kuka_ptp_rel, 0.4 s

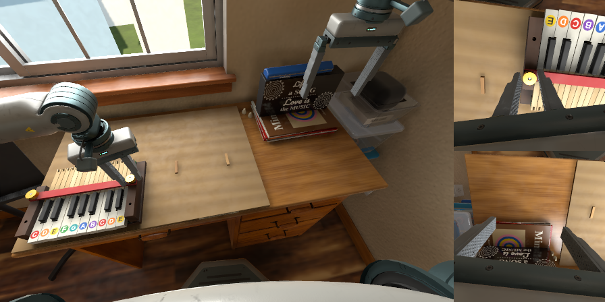R joints 109 55 -88 112 -73 102 -121, 527 -309 281, 0 0 -100, 0 100 0, 128. L joints 81 56 -83 138 -94 93 -78, 421 251 93, 1 0 -100, -36 93 0, 32. Torso joints 648. Base. Camera 129 -6 575, 61 -5 -79, -8 -100 0

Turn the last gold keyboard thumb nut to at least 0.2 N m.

L: PTP_REL {A1 -0.86, A2 -0.28, A3 1.05, A4 0.01, A5 -0.06, A6 0.82, A7 48.79}
